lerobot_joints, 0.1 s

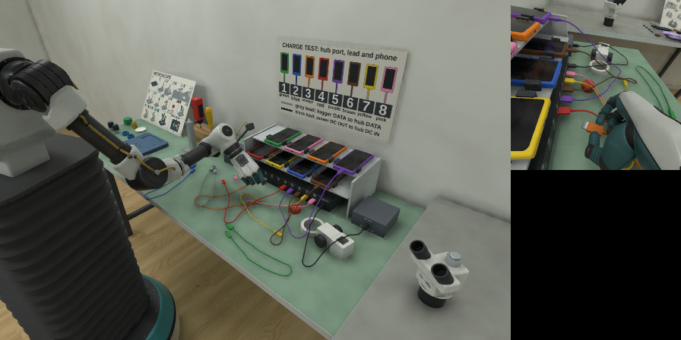R joints 18 24 72 -21 -91 132, 431 -558 807, 33 -28 -90, -65 -76 0, 3, tips 19 36 106, 18 63 107, 7 44 63, -11 43 56, -22 42 51. Torso joints 359. Base. Camera -433 -944 1442, 77 36 -52, 41 -91 -4
{"j1.pos": 17.6, "j2.pos": 24.2, "j3.pos": 71.6, "j4.pos": -20.9, "j5.pos": -91.4, "j6.pos": 131.8, "grip.pos": 3, "thumb_x.pos": 18.8, "thumb_y.pos": 36.2, "thumb_z.pos": 106.2, "index_x.pos": 18.0, "index_y.pos": 63.1, "index_z.pos": 106.8, "middle_x.pos": 6.6, "middle_y.pos": 44.4, "middle_z.pos": 63.0, "ring_x.pos": -10.5, "ring_y.pos": 42.6, "ring_z.pos": 56.0, "little_x.pos": -21.9, "little_y.pos": 41.7, "little_z.pos": 50.9, "t1.pos": 358.8, "forward.pos": 0.0, "left.pos": 0.0, "turn_left.pos": 0.0}

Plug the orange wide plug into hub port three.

{"j1.pos": 14.2, "j2.pos": 26.7, "j3.pos": 74.2, "j4.pos": -17.9, "j5.pos": -85.2, "j6.pos": 126.5, "grip.pos": 0, "thumb_x.pos": 19.7, "thumb_y.pos": 52.2, "thumb_z.pos": 95.9, "index_x.pos": 20.5, "index_y.pos": 47.5, "index_z.pos": 98.3, "middle_x.pos": 6.6, "middle_y.pos": 44.4, "middle_z.pos": 63.0, "ring_x.pos": -10.7, "ring_y.pos": 42.9, "ring_z.pos": 55.7, "little_x.pos": -21.1, "little_y.pos": 40.8, "little_z.pos": 51.5, "t1.pos": 358.8, "forward.pos": 0.2, "left.pos": -0.1, "turn_left.pos": 0.0}
